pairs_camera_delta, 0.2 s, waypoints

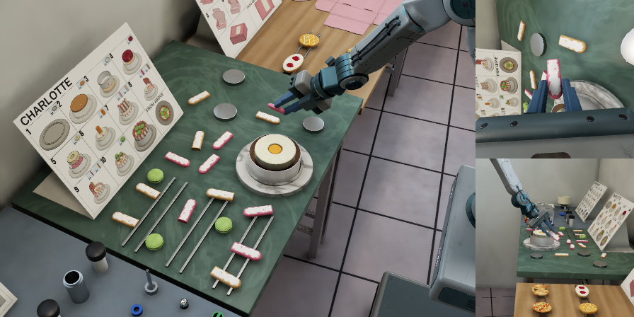R 119 -135 1417, -66 31 69, 72 53 45, 22. Base. Camera 1065, -1 -67 -74

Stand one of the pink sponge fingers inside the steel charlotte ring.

position x=+9 y=+16 z=-37 rotation rx=-15.6 ry=+9.8 rz=+17.5 grip=-1
